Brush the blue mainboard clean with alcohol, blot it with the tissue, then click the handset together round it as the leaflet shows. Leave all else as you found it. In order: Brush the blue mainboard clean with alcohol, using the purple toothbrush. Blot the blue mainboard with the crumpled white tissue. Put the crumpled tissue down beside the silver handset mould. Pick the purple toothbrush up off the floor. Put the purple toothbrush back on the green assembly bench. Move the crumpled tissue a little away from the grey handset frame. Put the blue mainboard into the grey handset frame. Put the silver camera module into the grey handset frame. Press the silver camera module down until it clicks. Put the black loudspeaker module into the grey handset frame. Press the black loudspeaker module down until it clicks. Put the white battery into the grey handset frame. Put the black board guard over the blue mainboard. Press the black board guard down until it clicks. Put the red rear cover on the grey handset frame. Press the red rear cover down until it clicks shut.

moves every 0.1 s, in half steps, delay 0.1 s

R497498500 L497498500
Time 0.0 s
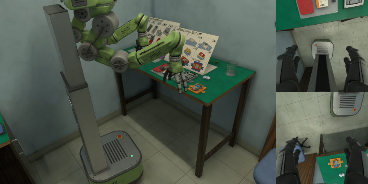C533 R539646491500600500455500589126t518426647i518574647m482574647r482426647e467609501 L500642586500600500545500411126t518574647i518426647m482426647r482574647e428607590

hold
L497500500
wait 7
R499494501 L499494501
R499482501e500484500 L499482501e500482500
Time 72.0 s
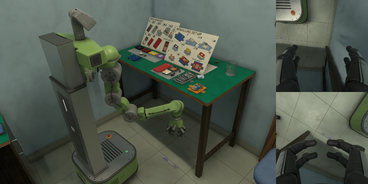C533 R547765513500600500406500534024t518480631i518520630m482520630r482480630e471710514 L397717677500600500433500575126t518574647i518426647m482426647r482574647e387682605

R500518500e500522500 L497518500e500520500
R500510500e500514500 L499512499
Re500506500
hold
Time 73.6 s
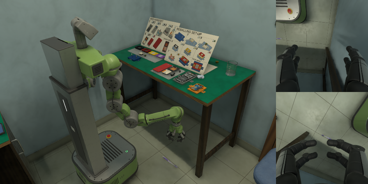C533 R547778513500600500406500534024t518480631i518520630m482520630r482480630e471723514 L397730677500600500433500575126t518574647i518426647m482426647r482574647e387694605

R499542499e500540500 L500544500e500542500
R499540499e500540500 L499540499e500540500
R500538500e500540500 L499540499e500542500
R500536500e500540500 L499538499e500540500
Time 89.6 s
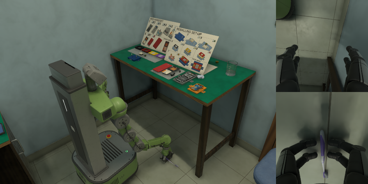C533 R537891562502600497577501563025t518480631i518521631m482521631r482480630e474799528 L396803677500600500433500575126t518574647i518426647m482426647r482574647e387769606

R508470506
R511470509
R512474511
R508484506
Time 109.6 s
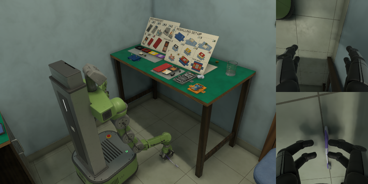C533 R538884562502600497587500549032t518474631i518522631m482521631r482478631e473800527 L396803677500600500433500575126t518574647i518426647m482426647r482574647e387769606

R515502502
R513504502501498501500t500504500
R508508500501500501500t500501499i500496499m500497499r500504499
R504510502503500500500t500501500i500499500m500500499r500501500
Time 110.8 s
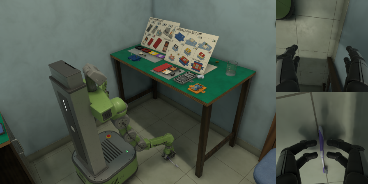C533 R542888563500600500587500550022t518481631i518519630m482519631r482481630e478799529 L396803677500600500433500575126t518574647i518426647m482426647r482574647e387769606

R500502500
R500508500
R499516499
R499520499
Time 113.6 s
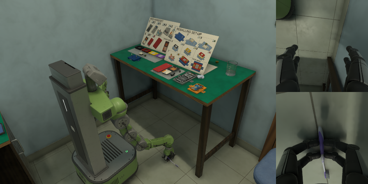C533 R542892563500600500587500550007t518488630i518510630m482511630r482490630e479798530 L396803677500600500433500575126t518574647i518426647m482426647r482574647e387769606

Rt500504498
hold
Rr500508496
hold
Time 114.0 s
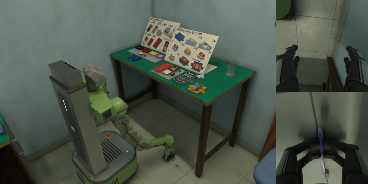C533 R542892563500600500587500550005t518489629i518510629m482510630r482489630e479798530 L396803677500600500433500575126t518574647i518426647m482426647r482574647e387769606

hold
R500496500
R500492500
R500486500
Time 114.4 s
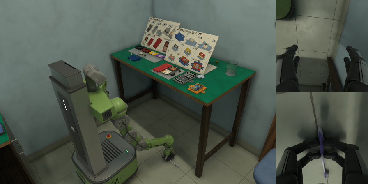C533 R542891563500600500587500550005t518489629i518510629m482510630r482489630e479798530 L396803677500600500433500575126t518574647i518426647m482426647r482574647e387769606

R500480500
R500472500
R500468500
R500470500
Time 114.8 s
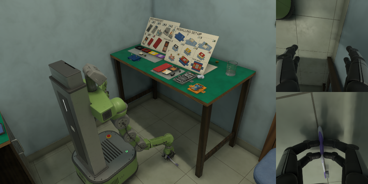C533 R542888563501600500587500550005t518489629i518510629m482510630r482489630e478799529 L396803677500600500433500575126t518574647i518426647m482426647r482574647e387769606

R500478500
R500486500
hold
hold
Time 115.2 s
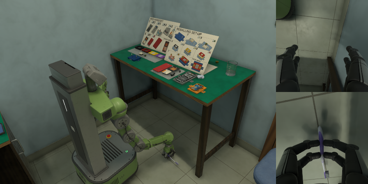C533 R542883563501600500587500550005t518489629i518510629m482510630r482489630e476799528 L396803677500600500433500575126t518574647i518426647m482426647r482574647e387769606

hold
R499494501500492500500 L509512498498510507500t500494500i500506500m500506500r500494500
R497488503500482500500 L516530497498522515500t500489500i500511500m500511500r500489500
R493480504500468500500 L517550495496538528500t500488500i500512500m500512500r500488500
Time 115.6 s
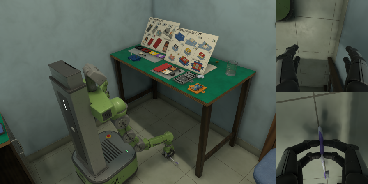C533 R541882563500600500585500553005t518489629i518510629m482510630r482489630e476799528 L398805676497600499437499578125t518571647i518429647m482429647r482571647e387769606

R491472505500456500500 L512562492495550537500t500491500i500511500m500511500r500489500
R488464508500444500500 L502566493496560544500t500493500i500511500m500511500r500489500
R487456509500434500500 L490560498500566545500t500495500i500511500m500511500r500489500
R485454510500430500500 L484548506503568546500t500495500i500511500m500511500r500489500
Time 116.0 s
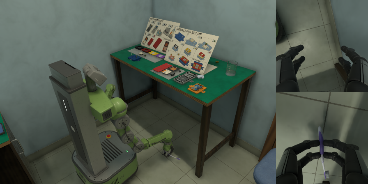C533 R539876565501600500562500578005t518489629i518510629m482510630r482489630e473800528 L398818675470595502472489595098t518558647i518444647m482444647r482556647e390774604

R487454509499430501500 L484536515504566547500t500494500i500511500m500511500r500489500
R487456509499430501500 L482520524507564550500t500493500i500511500m500511500r500489500
R487456509500428500500t500502499i500494497m500492495r500509495 L480502534510560553500t500492500i500511500m500511500r500489500
R485456510500428500500 L478480541514554557500t500491500i500512500m500512500r500488500
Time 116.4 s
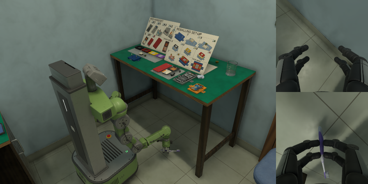C533 R537867567501600500516500599005t518489629i518510629m482510630r482489630e471800527 L394823680445579526524485596078t518551647i518457647m482457647r482543647e390780598

R485454510500430500500 L479460543518550562500t500491500i500512500m500512500r500488500
R485454510500430503500 L488444543520548565500t500491500i500510500m500510500r500490500
R487456509500428503500 L498432542522544566500t500491500i500505500m500505500r500495500e489520478
R487456509500428500500e499500501 L512424538521542569500t500488500i500504500m500504500r500496500e490530482
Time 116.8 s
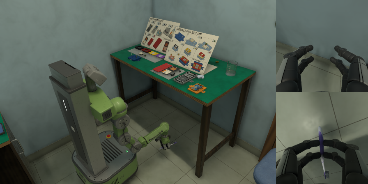C533 R533857569501600500465500594005t518489629i518510630m482510630r482489630e469799526 L390814690431546556561495579055t518540647i518469647m482469647r482531647e388783593

R487454509500430500500e497498503 L526418533521540569500t500496499i500507498m500507498r500493498e488524484
R485456510500430500500e500494503 L543416524523538571500t500483495i500527491m500527491r500473491e490520485
R488456511500428500500e501488504 L556414515523536571500t500496500i500499500m500499500r500501500e490518485
R484462509499428501500e501490504 L569420505524534572500t500489498i500510497m500510497r500490497e488518487
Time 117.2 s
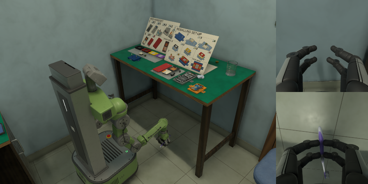C533 R531848571501600501424500565005t518489629i518510630m482510630r482489630e468798527 L398796697439502579578520560026t518526645i518484643m482484643r482516643e386788590

R487464509500430500500e501490504 L580422496525532574500t500504502i500486504m500486504r500514504e489514488
R487472509500430500500e500490503 L592428485525530574500e489518488
R485480508500428500500e497492503 L601436475528528574500e489518488
R485486510500428500500 L608446462530526573500e489514491
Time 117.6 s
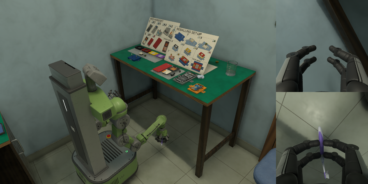C533 R528841573500600501402500519005t518489629i518510630m482510630r482489630e468796527 L416780696467463587571551549036t518527646i518475646m482475646r482525646e384791587

R485490510500430500500 L610456453533524573500
R485494510500430500500 L611468441537522572500
R485498508500430500500 L612482433540520572500
R485498508500430500500r500509494 L609494427543518569500
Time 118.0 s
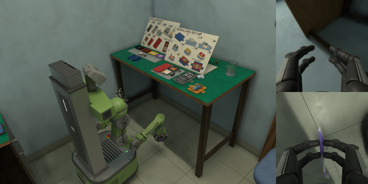C533 R525840575500600501405500468005t518489629i518510630m482510630r482489630e467795527 L441771685508437577546571553040t518528646i518472647m482472647r482528647e382794585

R487498509501430501500 L605506420544518568500
R487500509501438501500 L601522415546518564500
R488498508500448500500t500502500 L596532412549518561500
R491498505500462500500 L589544410551518557500
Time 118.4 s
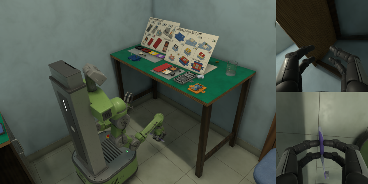C533 R522840576499600501427500432005t518489629i518510630m482510630r482489630e466793527 L462773670544430556522569569040t518528646i518472647m482472647r482528647e380795584

R494498502500474500500 L582554408551518554500
L573564408550522550500
Ri500495497 L565570407550524547500
L554580407550526544500
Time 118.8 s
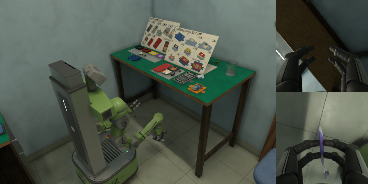C533 R521840577499600500442500418005t518489630i518510630m482510630r482489630e465793527 L482787647578441521509544589040t518528646i518472647m482472647r482528647e381797584

L544586405549528540500
Rr500509495 L531590405546532537500
L518594406543536537500
R500500500 L505596407539538535500
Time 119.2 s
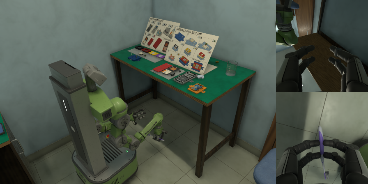C533 R521840577499600501442500418005t518489630i518510630m482510630r482489630e465793527 L491806626592463488519516597040t518528646i518472647m482472647r482528647e382798585

L493594407536542532500
L480590411529544530500
L472578418524544527500
Rr500508495 L471556435516536521500
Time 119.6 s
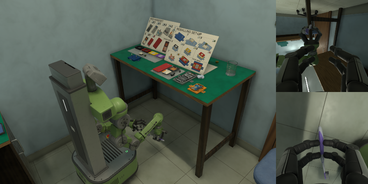C533 R521840577499600501442500419005t518489630i518510630m482510630r482489630e465793527 L489827607589491456544500590040t518528646i518472647m482472647r482528647e383799586

L477534456508526515500
L487516479
R500498500500498500500 L495504494500506503500
hold
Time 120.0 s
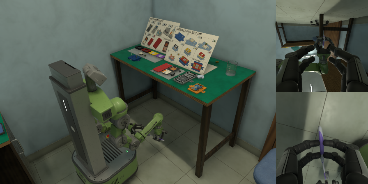C533 R521840577499600501442500418005t518489630i518510630m482510630r482489630e465793527 L485834598582501443557500582040t518528646i518472647m482472647r482528647e383799587

hold
hold
hold
L501498501
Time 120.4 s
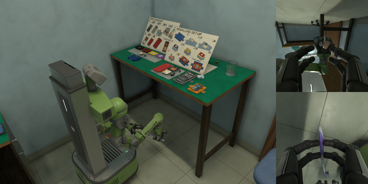C533 R521840577499600500443500418005t518489630i518510630m482510630r482489630e465793527 L485834598582501443557500582040t518528646i518472647m482472647r482528647e383799587

hold
L501498501
hold
hold
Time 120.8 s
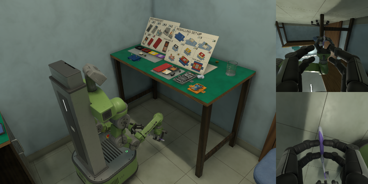C533 R521840577499600500443500418005t518489630i518510630m482510630r482489630e465793527 L485834599582501443557500582040t518528646i518472647m482472647r482528647e384799587

hold
L506500495t500496500i500505500m500505500r500495500
L513500488
L521498484t500496500i500505500m500505500r500495500e505492506
